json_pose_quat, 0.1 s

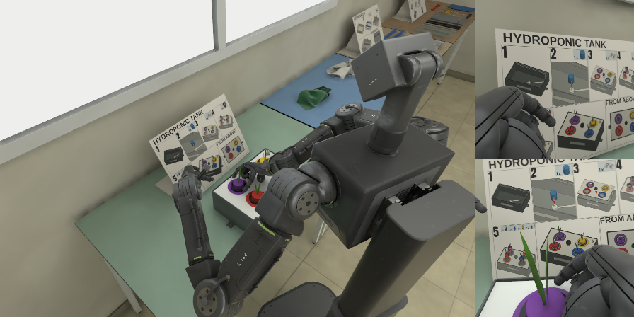R 414 178 128, -6 70 -71, 100 8 0, 41, tips 12 3 104, 12 76 105, 5 36 62, -8 34 55, -18 33 50. L 442 303 201, 29 -71 -64, -93 -37 0, 41, tips 13 -2 105, 12 -76 106, 5 -36 62, -8 -34 55, -18 -33 50. Base. Camera -264 518 947, 66 -32 -68, -44 -90 0
{"right": {"position": [0.414, 0.178, 0.128], "rotation": [0.281, -0.626, -0.680, -0.259], "gripper": 0.041, "thumb": [0.012, 0.003, 0.104], "index": [0.012, 0.076, 0.105], "middle": [0.005, 0.036, 0.062], "ring": [-0.008, 0.034, 0.055], "little": [-0.018, 0.033, 0.050]}, "left": {"position": [0.442, 0.303, 0.201], "rotation": [0.237, 0.751, -0.507, 0.351], "gripper": 0.041, "thumb": [0.013, -0.002, 0.105], "index": [0.012, -0.076, 0.106], "middle": [0.005, -0.036, 0.062], "ring": [-0.008, -0.034, 0.055], "little": [-0.018, -0.033, 0.050]}, "base": [0.000, 0.000, 0.000]}

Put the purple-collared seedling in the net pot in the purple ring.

{"right": {"position": [0.415, 0.168, 0.152], "gripper": 0.040, "little": [-0.018, 0.033, 0.051]}, "left": {"rotation": [0.236, 0.751, -0.507, 0.351], "index": [0.013, -0.076, 0.106], "ring": [-0.008, -0.034, 0.056], "little": [-0.018, -0.033, 0.049]}}
